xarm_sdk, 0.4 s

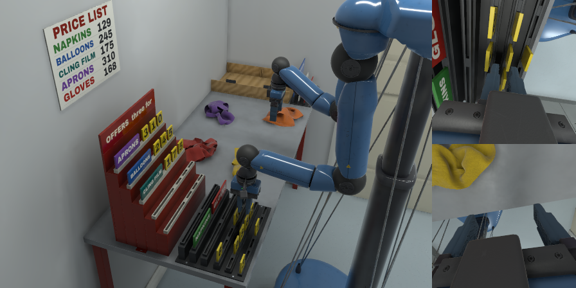R 371 -342 212, 0 0 -100, 0 -100 0, 94. L 347 201 111, 0 1 -100, -100 -1 0, 18. Base. Camera 66 1286 1097, 28 -79 -54, -94 -34 1
right.set_servo_cartesian([370.5, -342.1, 212.1, -180.0, -0.1, 0.0])
right.set_gripper_position(850)
left.set_servo_cartesian([347.1, 201.3, 110.9, -180.0, 0.7, -89.6])
left.set_gripper_position(162)
base.move(0.0, 0.0, 0.0)

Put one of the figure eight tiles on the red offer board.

right.set_servo_cartesian([370.9, -342.0, 212.0, -180.0, -0.1, 0.0])
left.set_servo_cartesian([337.5, 196.7, 91.1, -179.9, 0.5, -89.6])
base.move(0.1, 0.1, 0.0)
